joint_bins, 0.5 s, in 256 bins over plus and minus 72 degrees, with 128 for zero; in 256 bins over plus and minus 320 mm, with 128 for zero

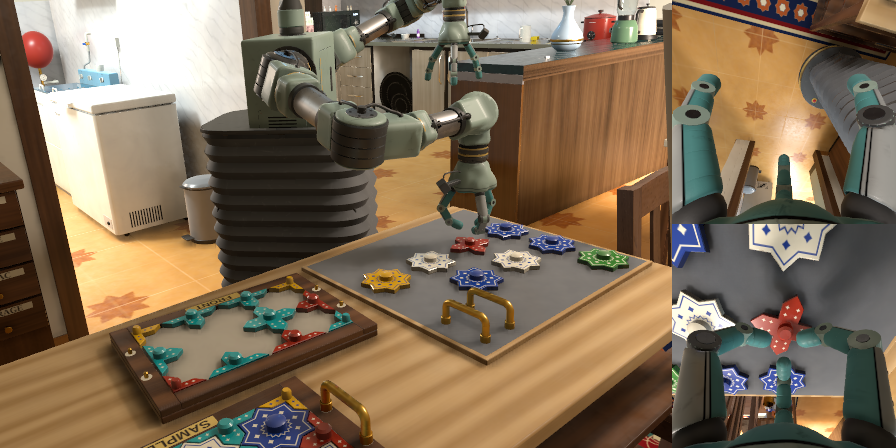R joints 70 58 -76 110 -137 110 85, 451 -313 53, 0 0 -100, -34 94 0, 32, tips 0 -24 132, 21 12 133, -21 12 133. L joints 118 50 -95 112 -109 122 -68, 420 243 299, 0 0 -100, 0 -100 0, 142, tips 0 82 147, 71 -41 147, -71 -41 147. Torso joints 339. Base. Camera 395 -1505 507, -18 92 -34, 98 17 -6

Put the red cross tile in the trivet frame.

125 128 128 128 127 125 129 58 128 128 128 128 128 128 128 128 128 128 128 128 128 128 128 128 255 128 128 128 128 128 128 128 128 128 128 128 128 128
